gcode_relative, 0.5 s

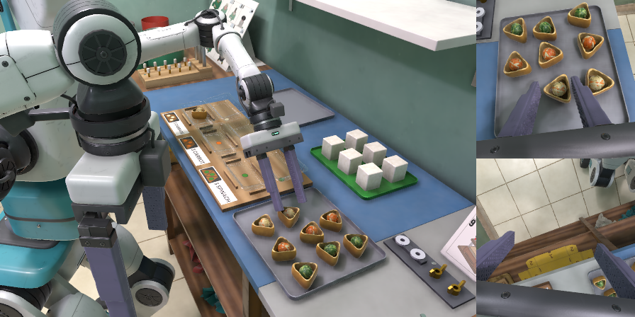R 342 -376 262, 0 0 -100, 0 100 0, 128. L 536 -2 57, 32 -51 -80, -84 -54 0, 50. Base. Camera 485 -688 616, -8 83 -55, 100 8 -1

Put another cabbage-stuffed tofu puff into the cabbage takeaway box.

T2 G91 G1 X2.9 Y-4.2 Z-13.4 A0.0 B0.0 C0.5 S49.5
